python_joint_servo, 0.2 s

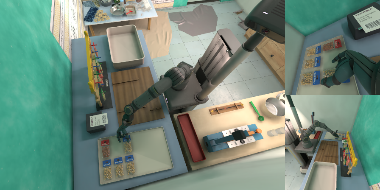R joints -44 44 -25 92 91 32 9, 546 340 79, -5 91 -42, 77 -23 -60, 38, tips 12 4 104, 13 74 105, 5 37 62. Torso joints 463. Base. Camera 489 485 1001, -13 -42 -90, -97 23 3
arm.servo_j([-0.768, 0.767, -0.436, 1.598, 1.594, 0.563, 0.161])
arm.gripper.move(0.038)
arm.move_thumb(0.012, 0.004, 0.104)
arm.move_index(0.013, 0.074, 0.105)
arm.move_middle(0.005, 0.037, 0.062)
torso.move(0.463)
base.move(0.000, 0.000, 0.000)

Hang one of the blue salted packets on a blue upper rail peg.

arm.servo_j([-0.982, 0.902, -0.533, 1.404, 1.379, 0.384, 0.225])
arm.move_thumb(0.012, 0.004, 0.105)
arm.move_index(0.013, 0.073, 0.105)
